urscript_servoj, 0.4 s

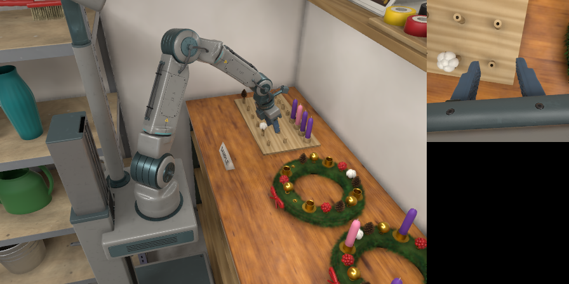R joints -52 27 -32 109 20 29 -3, 555 229 119, 33 8 -94, 23 -97 0, 46. Torso joints 505. Base. Camera 84 -814 909, 16 78 -61, 97 -22 -2
servoj([-0.9104, 0.4683, -0.5568, 1.8997, 0.3413, 0.5119, -0.0559])
rq_move(149)
set_torso([0.505])
set_base([0.000, 0.000, 0.0000])

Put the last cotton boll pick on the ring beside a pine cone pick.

servoj([-1.0331, 0.5425, -0.5519, 1.8267, 0.3231, 0.5241, 0.0734])
set_base([0.000, 0.000, -0.0004])
